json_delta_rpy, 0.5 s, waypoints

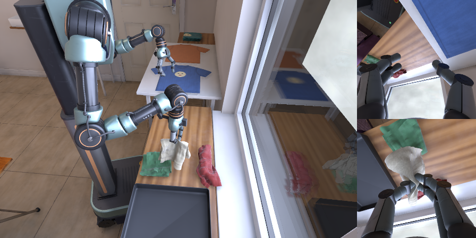R 320 -289 186, 1 2 -100, 56 83 2, 0, tips 0 -9 145, 12 4 146, -12 4 147. L 388 217 242, 14 -37 -92, 87 49 -7, 65, tips 0 42 145, 12 -40 146, -12 -40 146. Base. Camera 176 -884 846, 19 73 -66, 97 -24 1

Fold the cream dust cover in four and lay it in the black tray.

{"right": {"position": {"x": -32.1, "y": -11.2, "z": -6.9}, "rotation": {"roll": 0.0, "pitch": 0.1, "yaw": 3.9}, "thumb": {"thumb_x": 0.0, "thumb_y": 22.9, "thumb_z": -12.9}, "index": {"index_x": 0.0, "index_y": -17.4, "index_z": -9.0}, "middle": {"middle_x": 0.0, "middle_y": -20.0, "middle_z": -10.5}}, "left": {"position": {"x": -0.2, "y": 0.0, "z": 0.1}, "thumb": {"thumb_x": 0.0, "thumb_y": -0.2, "thumb_z": 0.0}, "index": {"index_x": 0.0, "index_y": 0.1, "index_z": -0.1}, "middle": {"middle_x": 0.0, "middle_y": -0.1, "middle_z": -0.1}}, "base": {"forward": -0.1, "left": 0.1, "turn_left": 0.0}}
